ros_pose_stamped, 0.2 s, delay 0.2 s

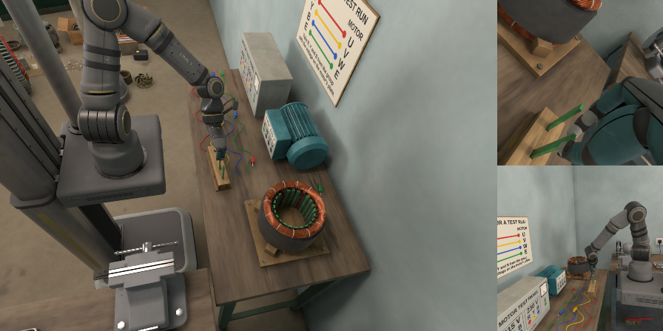R 356 -25 932, 0 -3 -100, 0 -100 3, 1, tips 13 29 104, 13 47 105, 5 37 59. Base. Camera 241 -567 1653, 22 55 -81, 97 -23 11
pose: {position: {x: 0.3557, y: -0.0245, z: 0.9318}, orientation: {x: 1.000, y: 0.001, z: 0.001, w: 0.014}}
gripper: {position: 0.0007}
thumb: {thumb_x: 0.0126, thumb_y: 0.0286, thumb_z: 0.1045}
index: {index_x: 0.0135, index_y: 0.0470, index_z: 0.1051}
middle: {middle_x: 0.0051, middle_y: 0.0368, middle_z: 0.0590}
base: {forward: 0.0000, left: 0.0000, turn_left: 0.000}

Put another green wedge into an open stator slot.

pose: {position: {x: 0.3557, y: -0.0246, z: 0.9717}, orientation: {x: 1.000, y: 0.001, z: 0.001, w: 0.014}}
gripper: {position: 0.0000}
thumb: {thumb_x: 0.0128, thumb_y: 0.0316, thumb_z: 0.1037}
index: {index_x: 0.0135, index_y: 0.0440, index_z: 0.1041}
middle: {middle_x: 0.0050, middle_y: 0.0366, middle_z: 0.0594}
base: {forward: 0.0002, left: 0.0000, turn_left: 0.000}
